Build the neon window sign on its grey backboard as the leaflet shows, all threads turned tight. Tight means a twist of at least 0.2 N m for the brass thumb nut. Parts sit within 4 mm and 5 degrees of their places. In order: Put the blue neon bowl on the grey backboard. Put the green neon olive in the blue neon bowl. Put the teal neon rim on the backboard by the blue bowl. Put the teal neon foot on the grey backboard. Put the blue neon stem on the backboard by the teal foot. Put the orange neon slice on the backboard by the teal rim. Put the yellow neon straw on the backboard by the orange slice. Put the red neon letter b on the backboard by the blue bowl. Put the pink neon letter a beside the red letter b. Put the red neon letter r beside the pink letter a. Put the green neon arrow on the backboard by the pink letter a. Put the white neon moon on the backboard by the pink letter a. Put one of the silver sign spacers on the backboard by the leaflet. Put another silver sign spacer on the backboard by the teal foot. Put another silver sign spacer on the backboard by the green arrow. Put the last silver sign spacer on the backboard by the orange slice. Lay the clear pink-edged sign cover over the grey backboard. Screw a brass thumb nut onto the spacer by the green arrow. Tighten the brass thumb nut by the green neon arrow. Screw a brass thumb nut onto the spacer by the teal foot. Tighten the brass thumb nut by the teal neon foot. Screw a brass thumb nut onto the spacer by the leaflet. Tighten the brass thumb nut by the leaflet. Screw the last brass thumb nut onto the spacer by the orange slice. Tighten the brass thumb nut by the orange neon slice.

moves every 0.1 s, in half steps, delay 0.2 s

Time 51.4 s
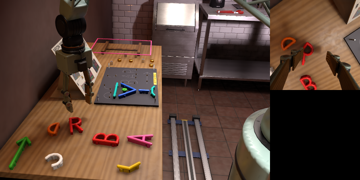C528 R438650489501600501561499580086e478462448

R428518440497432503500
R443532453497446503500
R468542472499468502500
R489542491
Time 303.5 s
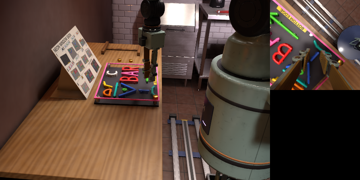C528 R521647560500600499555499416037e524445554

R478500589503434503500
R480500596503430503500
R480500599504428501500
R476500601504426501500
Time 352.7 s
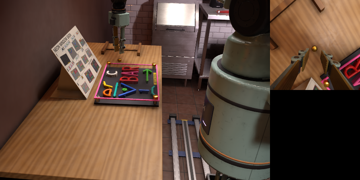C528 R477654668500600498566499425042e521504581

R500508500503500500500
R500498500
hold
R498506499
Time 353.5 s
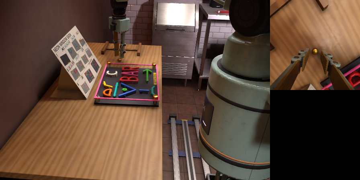C528 R478662669500600500567500425042e520510582

R500520500
hold
hold
R500500500500500500472
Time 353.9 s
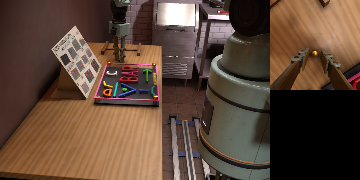C528 R478668669500600500567500425042e520514583

R500502500
hold
hold
hold
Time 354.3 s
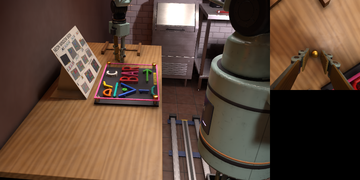C528 R478668669500600500567500425032e520514583

hold
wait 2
R500486500
R500466500
R500438500
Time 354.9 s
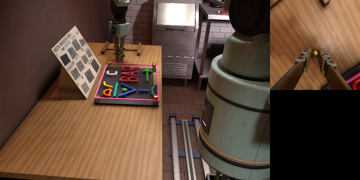C528 R478668669500600500567500425025e520514583

R500424497500498500500
R498422485498486499500
R496432468498470499500
R493460444497450497500
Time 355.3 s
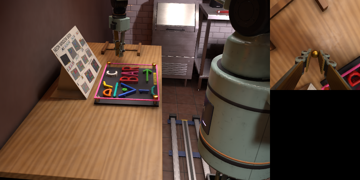C528 R478657669499600501567501426025e521504581

R489484424497432497500
R486500416497422497500
R487500414497422497500
R489500416497422497500
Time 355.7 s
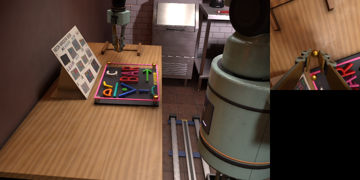C528 R476648656499600502592501460025e518485574

R487500414497422497500
R487500414497422497500
R487498417496422499500
R487500417496422499500
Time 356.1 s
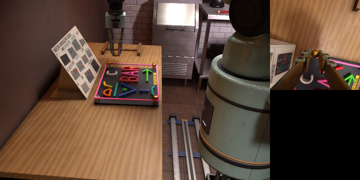C528 R473648638500600502598500517025e513474567

R489498416497422497500
R487500414497422497500
R486500416497422497500
R489500416496424499500
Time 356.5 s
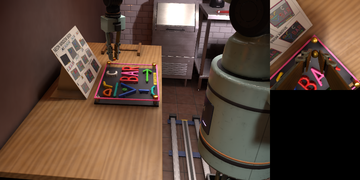C528 R471648622500600502577499563025e510468561

R489500416496424499500
R489498416496422499500
R489500416497422497500
R487500417498422499500
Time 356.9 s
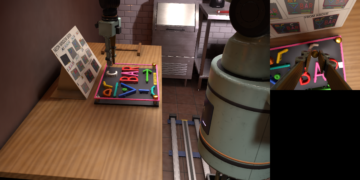C528 R468647604500600502530498595025e505462554

R487500414498422499500
R487502414496422499500
R489500416496424499500
R487498417496424499500
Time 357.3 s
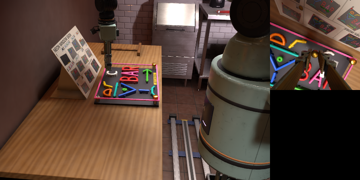C528 R465648586500600502472498596025e499457545

R487500417498424499500
R489502416498422499500
R489500416498422499500
R489498416496422499500
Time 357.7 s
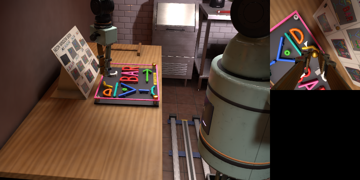C528 R462648568500600502424499565025e492453537

R489500416496422499500
R487500417497424500500
R489500419498424499500
R488504423498430499500
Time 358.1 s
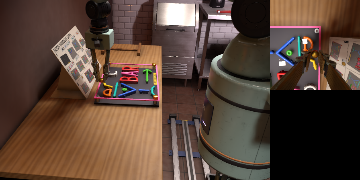C528 R460648548500600501400500505025e484449525

R491512434497440497500
R494522461496462499500
R499532483497484500500
R501526498
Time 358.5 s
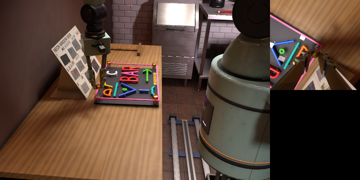C528 R457649533500600501410501457025e478450517

R500514500
R500504500
hold
hold
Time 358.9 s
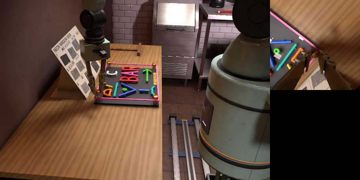C528 R457654532500600500411500455025e476453518

hold
R500502500
R501504498
R501508498
R500510500
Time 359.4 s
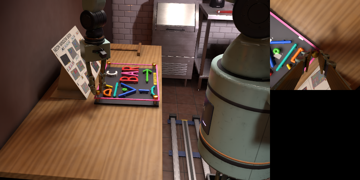C528 R457654532500600500411500455025e476454518

R500508500
hold
R500502500
R500506500
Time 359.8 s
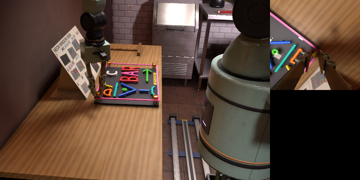C528 R457656532500600500411500455025e475455519

hold
hold
R500502500500534500500
R500502500500568500500
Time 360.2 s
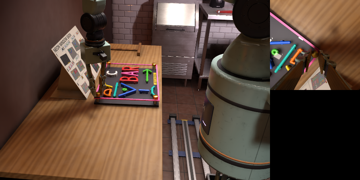C528 R457657532500600500411500455025e475456519

R500502500500582500500
R500502500500582500500
R500502500500582500500
R500502500500582500500
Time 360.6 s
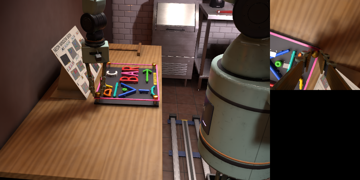C528 R457657532500600500400500493025e475456519

R500502500500582500500
R500502500500582500500
R500502500500582500500
R498502499500582503500
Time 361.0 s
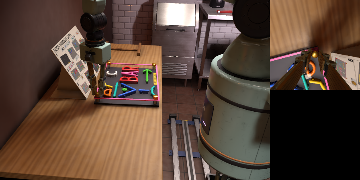C528 R457657532500600501418500557025e475456519

R500502500502582501500
R499502502500582500500
R497502500499582502500
R497502500500582500500
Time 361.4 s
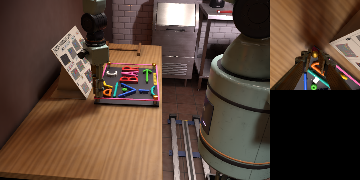C528 R457657532500600501465499594025e475456519

R499500502500582500500
R499500502500582500500
R499500502502582501500
R499500502500584500500
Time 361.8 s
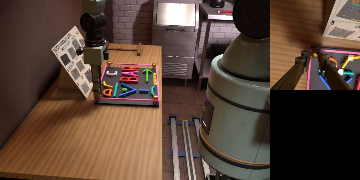C528 R457657532500600500518500598025e475456519

R499500502499584502500
R499500502500582500500
R499500502502582501500
R499500502502584501500
